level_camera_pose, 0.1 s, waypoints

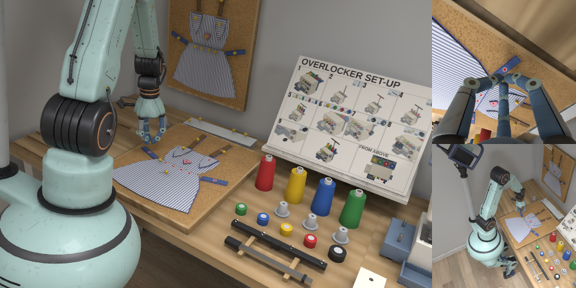R -157 614 1088, 2 100 -3, 53 2 85, 4, tips 0 -11 146, 8 4 146, -9 5 146. Base. Camera 668, 5 49 87, 100 -9 0
R461654522502600497553502585004t500500500i500500500m500500500 B500500500

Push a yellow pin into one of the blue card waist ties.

R460654522502600497553502585000t500507497i494497497m508494495
